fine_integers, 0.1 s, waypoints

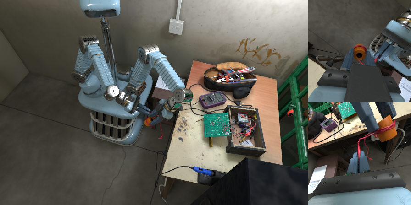R 287 358 780, -6 88 -48, 99 -1 -14, 8. L 357 409 835, 28 -54 -79, -89 -46 1, 37. Camera 864 540 1729, -56 -14 -82, -29 96 4
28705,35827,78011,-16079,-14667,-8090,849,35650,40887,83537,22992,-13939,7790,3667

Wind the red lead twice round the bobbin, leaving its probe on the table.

26259,46405,78926,-15732,-15537,-9431,0,34956,49335,82515,26182,-14309,3520,2710
